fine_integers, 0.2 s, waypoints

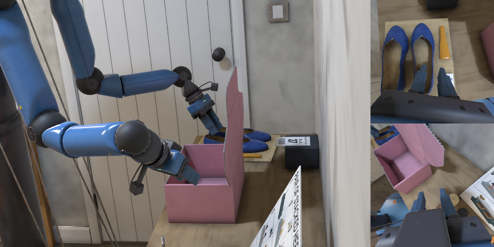R 540 -305 224, 35 62 -70, 87 -50 -1, 36. L 510 347 95, 50 -9 -86, -33 -94 -9, 28. Base. Camera 817 -1494 801, -21 92 -34, 98 19 -10
53978,-30512,22401,-22411,-12936,-9292,3570,51039,34719,9485,-29783,5419,-8277,2798,0,0,0

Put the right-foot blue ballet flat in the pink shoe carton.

54002,-30461,22453,-22505,-12832,-9260,3570,51438,34217,9141,-30480,2723,-8712,2798,8,-12,0
